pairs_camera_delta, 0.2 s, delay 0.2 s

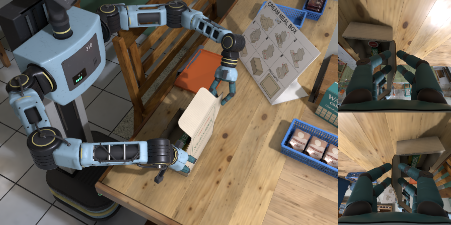R 47 158 1132, 35 23 91, -79 -44 42, 12, tips 18 -14 131, 19 15 131, -19 15 131, -19 -14 131. L 198 -48 1312, -17 94 30, 94 24 -24, 10, tips 19 11 131, 19 -15 131, -19 -14 131, -19 13 131. Base. Camera 1139, 1 -65 -76

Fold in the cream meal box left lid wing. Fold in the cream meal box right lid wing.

R: position x=-4 y=-2 z=+6 rotation rx=+0.5 ry=+1.2 rz=+3.0 grip=-12 thumb thumb_x=+0 thumb_y=+6 thumb_z=+0 index index_x=+0 index_y=-7 index_z=+0 middle middle_x=+0 middle_y=-8 middle_z=+0 ring ring_x=+0 ring_y=+8 ring_z=+0 | L: position x=-8 y=+2 z=+3 rotation rx=+0.5 ry=-2.6 rz=-1.4 grip=-10 thumb thumb_x=+0 thumb_y=-3 thumb_z=+0 index index_x=+0 index_y=+8 index_z=+0 middle middle_x=+0 middle_y=+2 middle_z=+0 ring ring_x=+0 ring_y=-8 ring_z=+0
